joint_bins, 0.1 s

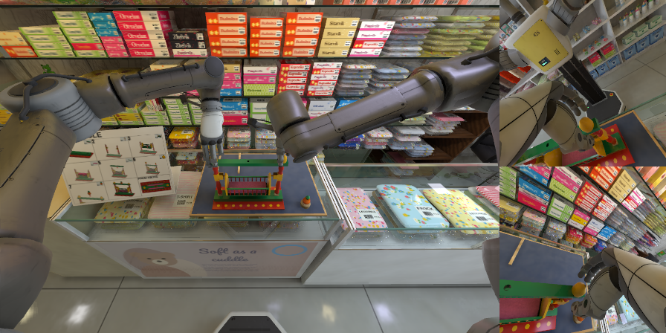R joints 104 54 -98 132 66 -88 130, 579 -115 1117, 0 0 -100, 89 -46 0, 48, tips 13 18 134, 26 83 136, 7 82 135, -11 43 70. L joints 90 45 -72 87 133 -105 -105, 576 127 1117, 0 0 -100, 99 14 0, 49, tips 13 -18 134, 26 -83 135, 7 -82 135, -11 -44 70. Torso joints 780. Base. Head 0 43. Camera 140 0 1484, 73 0 -68, 0 -100 0

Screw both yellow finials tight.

128 129 128 128 127 129 125 118 128 128 128 128 128 128 128 128 128 128 128 128 128 129 128 128 129 129 130 119 128 128 128 128 128 128 128 128 128 128 128 128 128 128 128 128 128 128
